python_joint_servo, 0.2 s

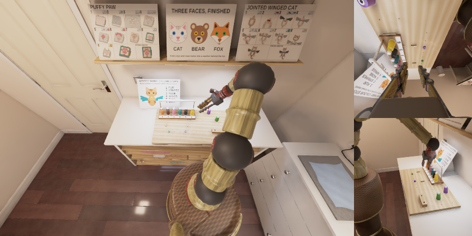R joints 53 19 29 85 39 69 46, 483 -329 1113, 32 54 -77, -86 52 0, 32. Torso joints 328. Base. Camera 40 148 1812, 52 -30 -80, -50 -87 0
arm.servo_j([0.925, 0.336, 0.514, 1.483, 0.682, 1.197, 0.804])
arm.gripper.move(0.032)
torso.move(0.328)
base.move(0.000, 0.000, 0.000)

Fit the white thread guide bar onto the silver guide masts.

arm.servo_j([0.925, 0.339, 0.514, 1.481, 0.675, 1.199, 0.807])
